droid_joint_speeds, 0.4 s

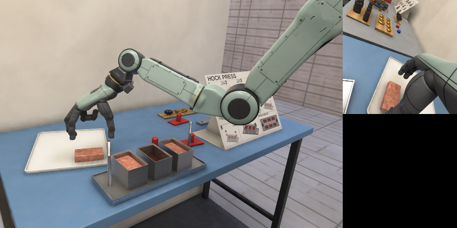R joints -34 25 85 17 -77 -28, 564 422 102, 1 0 -100, 46 89 1, 97, tips 20 -2 149, 30 114 150, 8 114 150, -13 48 79. Torso joints 690. Base. Camera -175 680 448, 75 -58 -33, -59 -80 6

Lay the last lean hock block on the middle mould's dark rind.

[0.09, 0.19, -0.52, 0.28, 0.15, -0.54, 0.15, 0.000, 0.000, 0.000, 0.000, 0.000, 0.000, 0.000, 0.000, 0.000, 0.000, 0.000, 0.000, 0.000, 0.000, 0.000, 0.000]
